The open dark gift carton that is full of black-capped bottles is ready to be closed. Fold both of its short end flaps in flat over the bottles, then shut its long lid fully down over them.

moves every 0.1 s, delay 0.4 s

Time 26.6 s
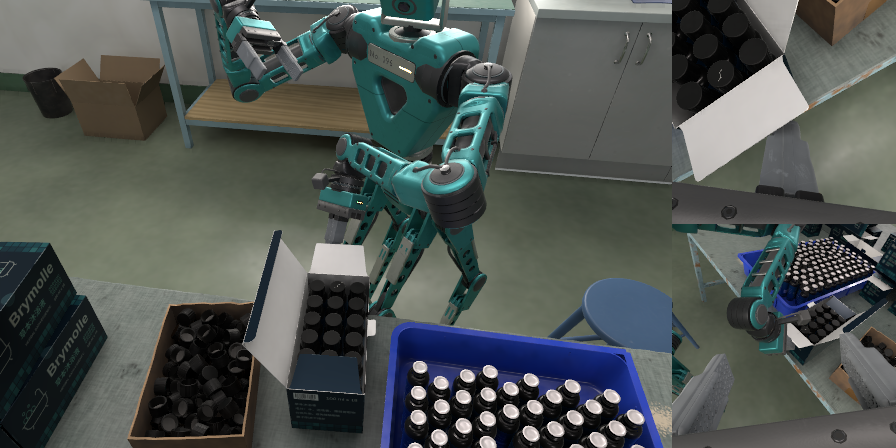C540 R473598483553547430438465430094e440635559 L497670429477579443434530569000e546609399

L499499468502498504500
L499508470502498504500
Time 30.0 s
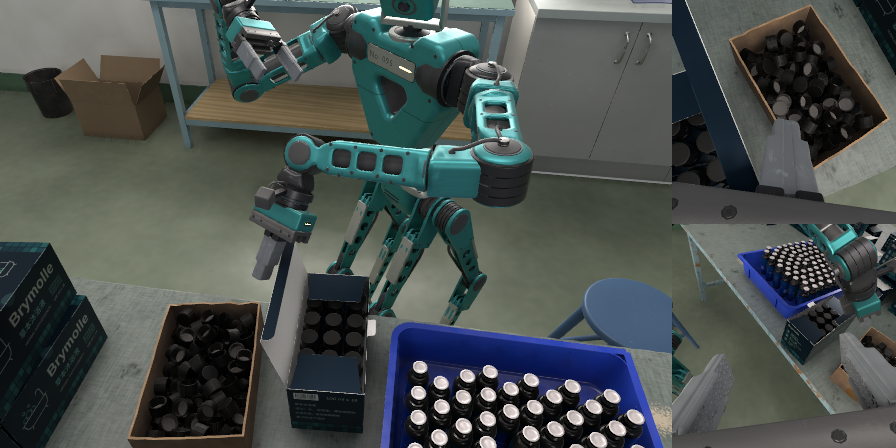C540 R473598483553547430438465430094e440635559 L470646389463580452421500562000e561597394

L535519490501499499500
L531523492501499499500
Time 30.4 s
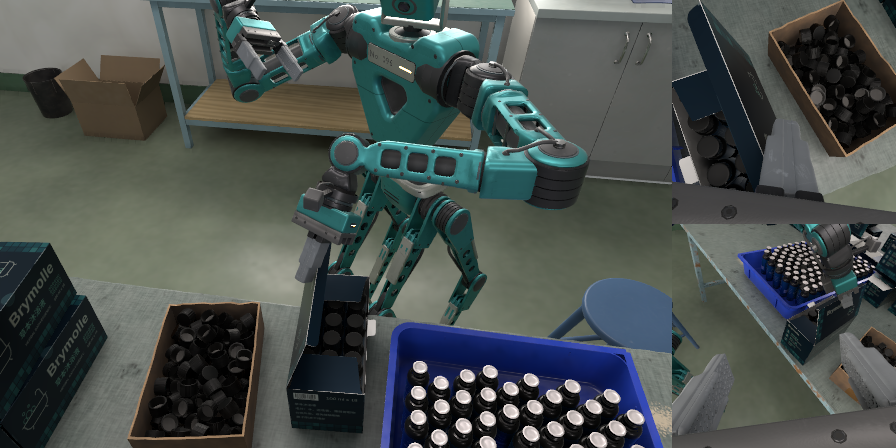C540 R473598483553547430438465430094e439636559 L488645385464580453421500561000e580597394

L513525499501499499500
L510522500
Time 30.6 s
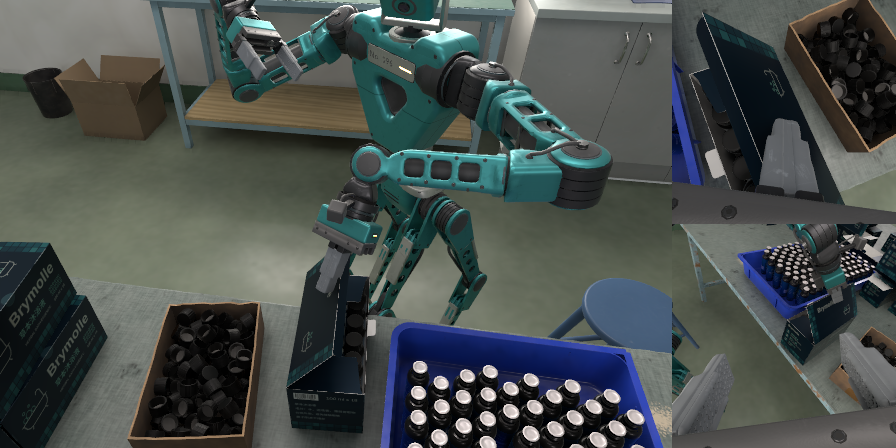C540 R473598483553547430438465430094e439636558 L496649383464581453420500561000e588599395

L506519500
L503516500
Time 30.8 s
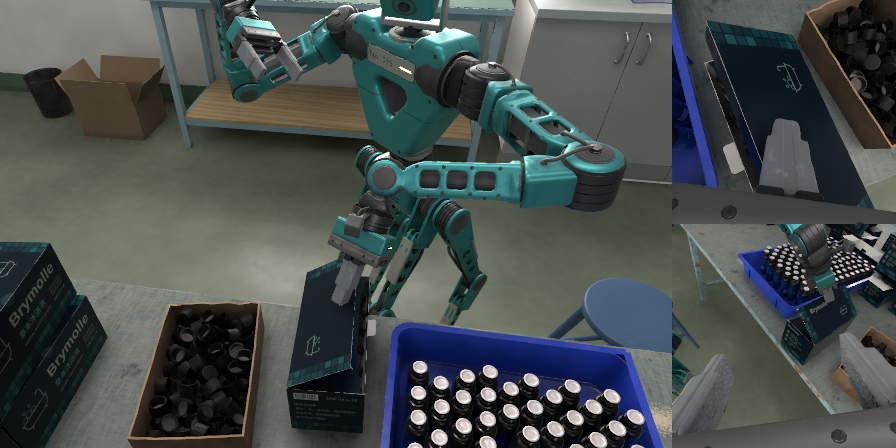C540 R473598483553547430438465430094e439636558 L502654382465582454420500560000e594601396

L502512499
L501508500
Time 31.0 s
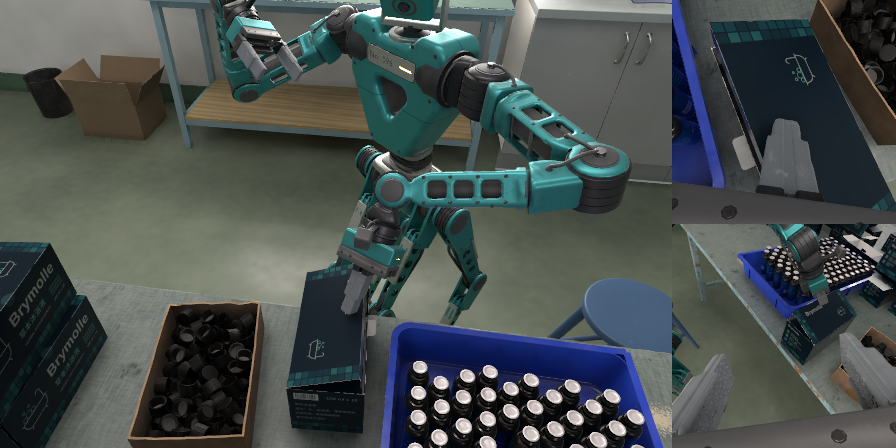C540 R473598483553547430438465430094e439635558 L505659382466582454420500560000e596602397

L501504500
hold
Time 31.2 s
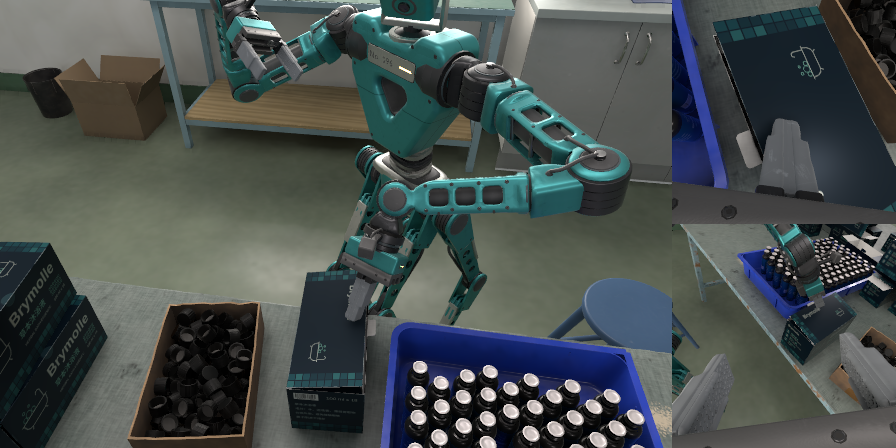C540 R473598483553547430438465430094e439635558 L507664382466582454420500559000e597603397

hold
L501489501500500500540
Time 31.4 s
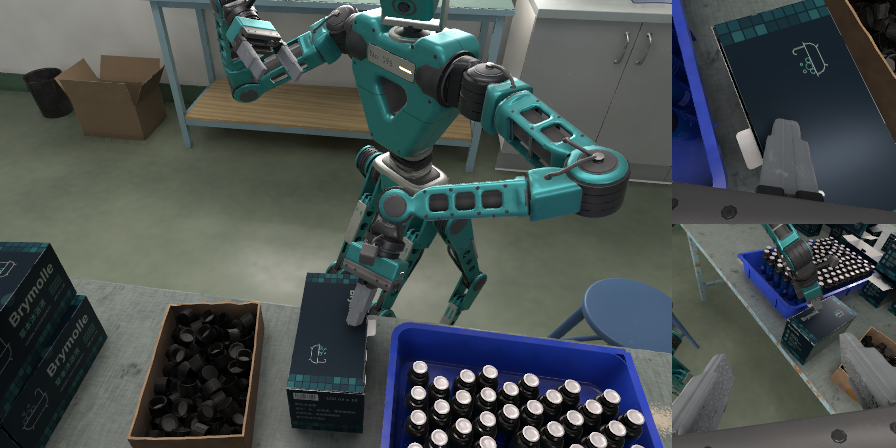C540 R473598483553547430438465430094e439635558 L507667381466582454420500559000e597604397

L502475502500500500540
L503463505500500500540
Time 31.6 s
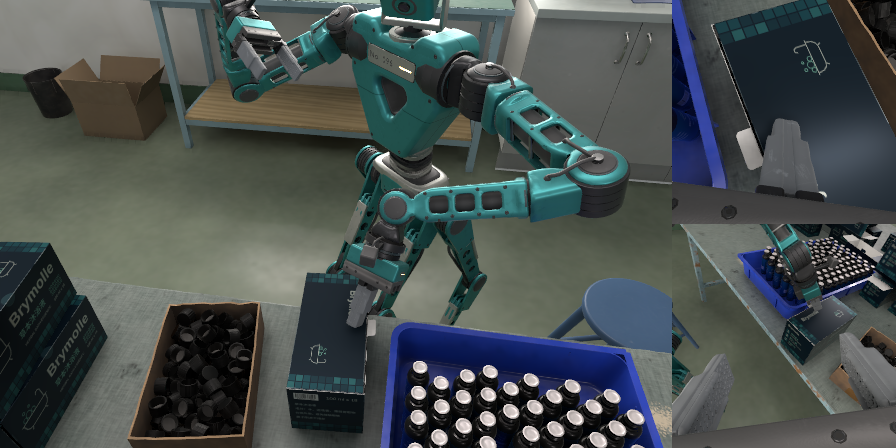C540 R473598483553547430438465430094e439635558 L507668381466582454420500559000e597604397

L506459509500500499540
L509458512500500500540
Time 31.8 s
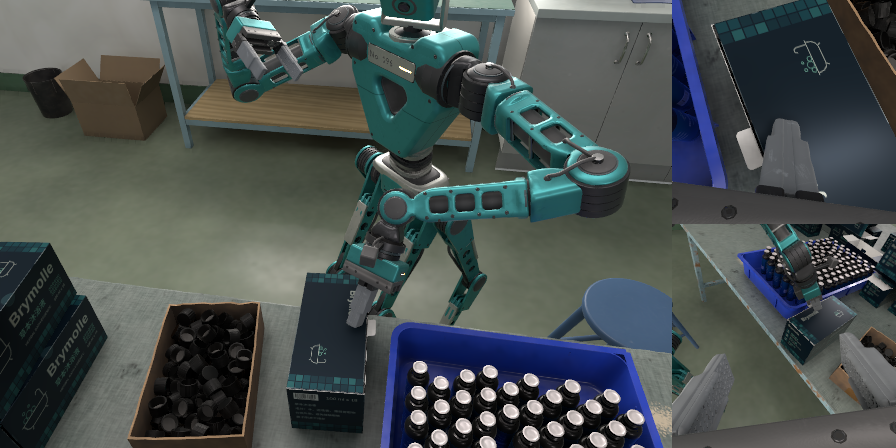C540 R473598483553547430438465430094e439636559 L507667382466582454420500559000e597604397

L511460515500500500540
L511466515501500500540
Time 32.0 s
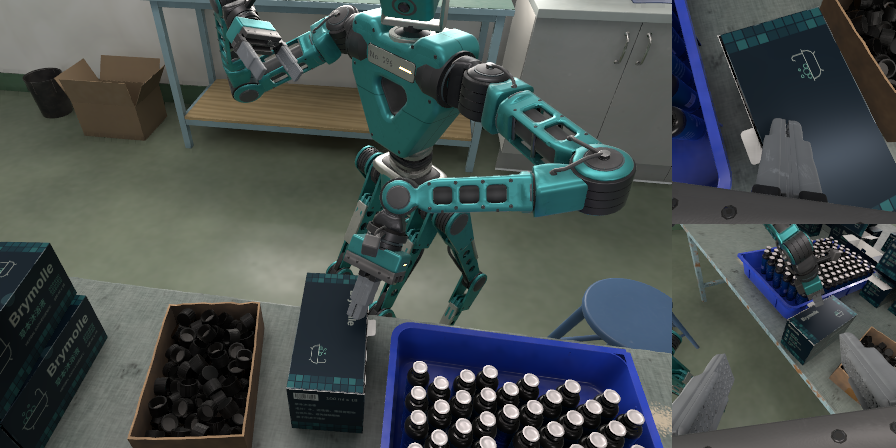C540 R473598483553547430438465430094e439636559 L508660382466582454420500559005e598603398

L509474512500500500540
L505486507500500500540
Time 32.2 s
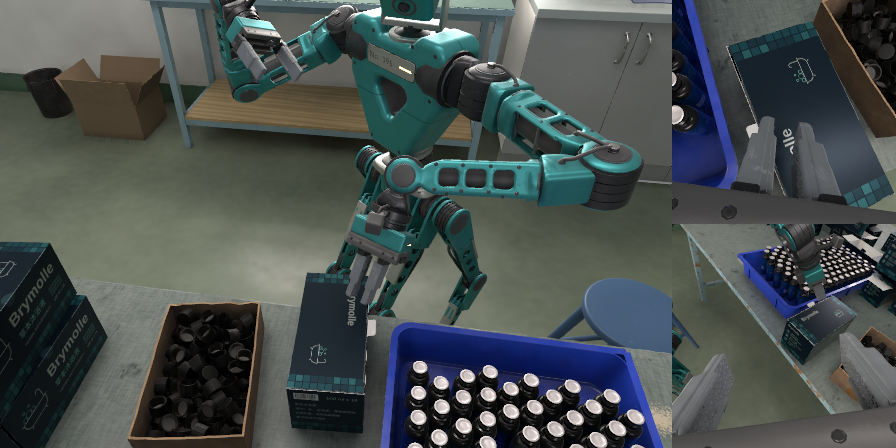C540 R473598483553547430438465430094e439636558 L510651385466582454420500559023e600602399

L501496503500500499539
L500500500
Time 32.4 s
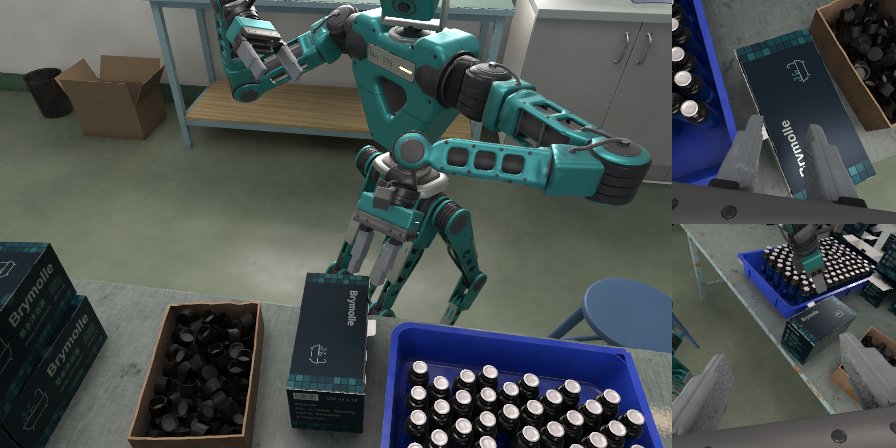C540 R473598483553547430438465430094e439636558 L512644387466582454420500559037e603601400

hold
hold
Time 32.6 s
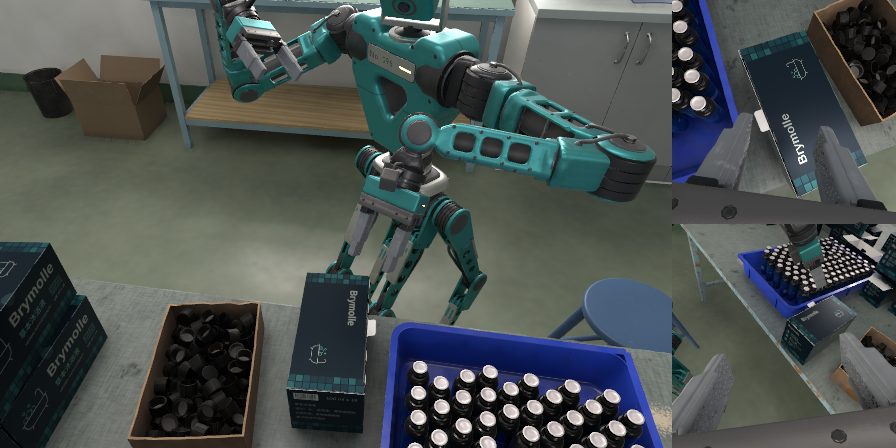C540 R473598483553547430438465430094e439636558 L514637390466582454420500559059e604600400

hold
hold
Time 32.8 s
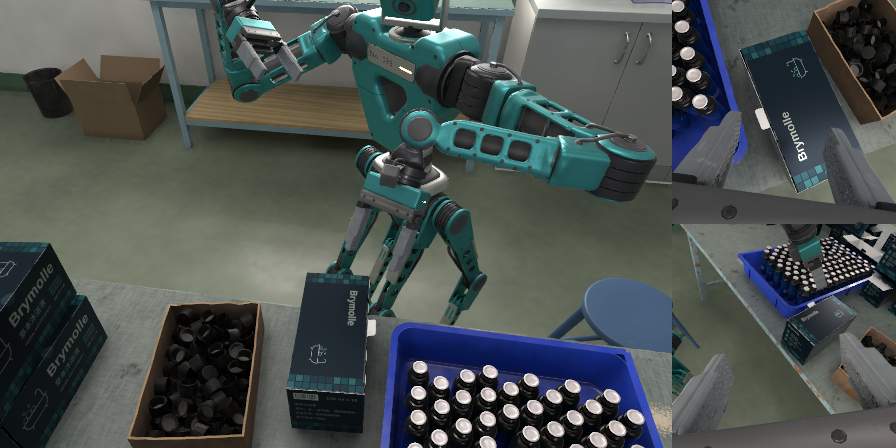C540 R473598483553547430438465430094e439636558 L514637391466582454420501560077e604600400

hold
hold
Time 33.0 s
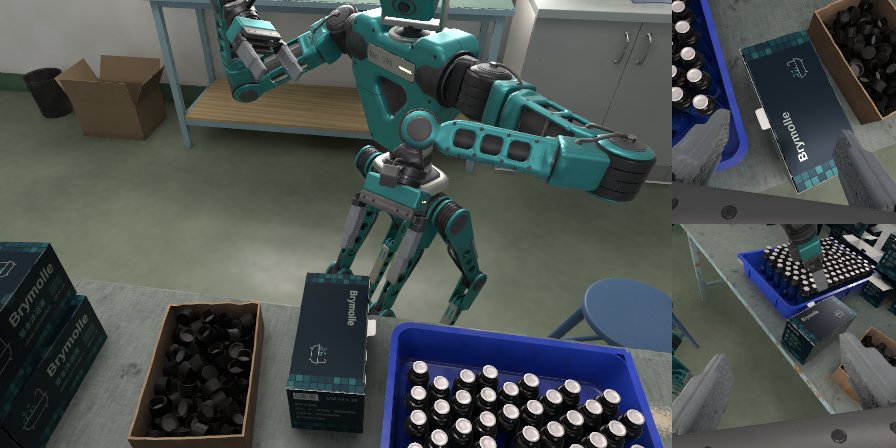C540 R473598483553547430438465430094e439636558 L514637391466582454420501559094e604600400

hold
hold
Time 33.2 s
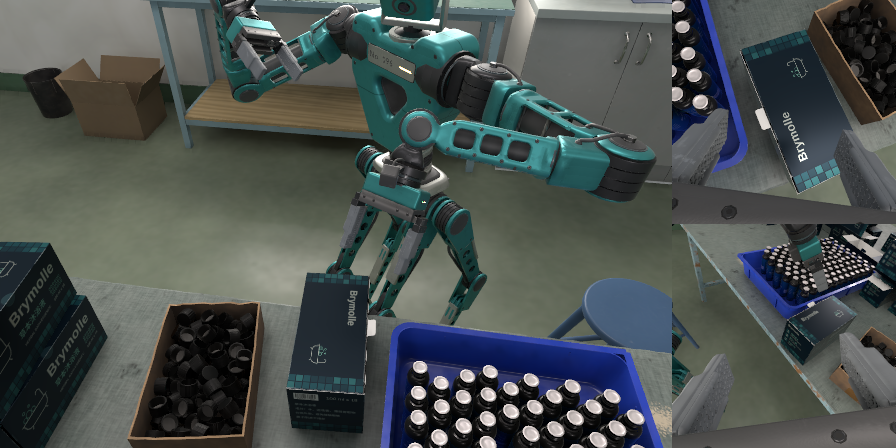C540 R473598483553547430438465430094e439635558 L514637390466582454420501559094e604600400

hold
hold
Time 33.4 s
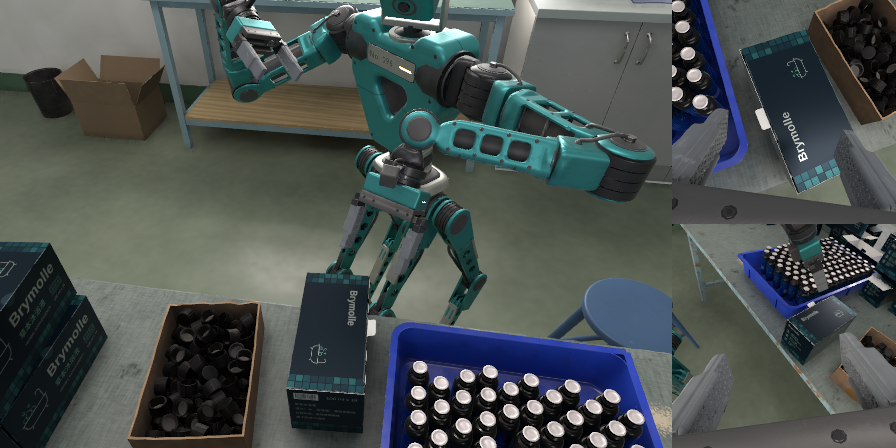C540 R473598483553547430438465430094e439635558 L514637390466582454420501559094e604600400

hold
hold
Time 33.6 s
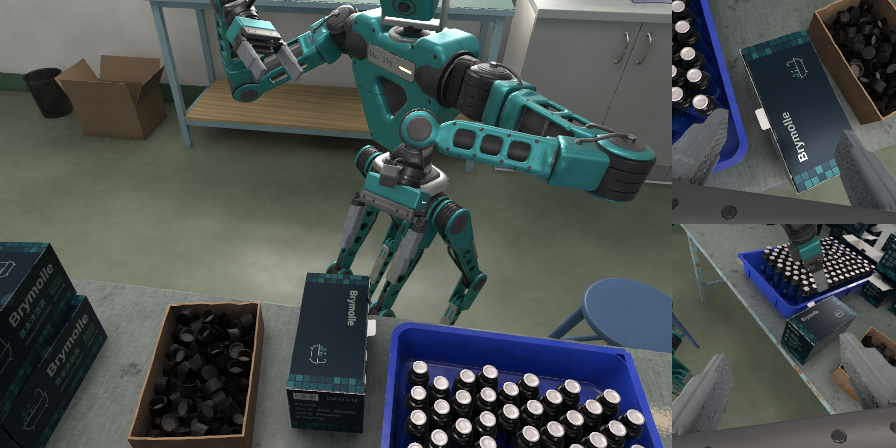C540 R473598483553547430438465430094e439635558 L514637390466582454420501559094e604600400

hold
hold
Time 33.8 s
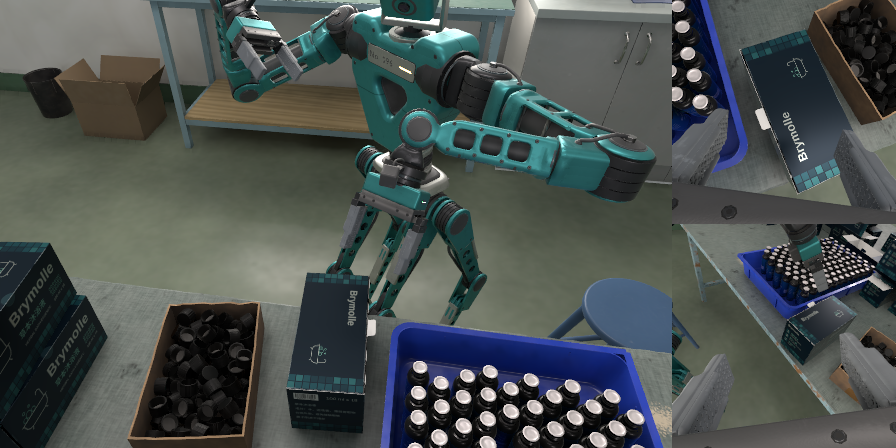C540 R473598483553547430438465430094e439635558 L514637390466582454420501559094e604600400

done
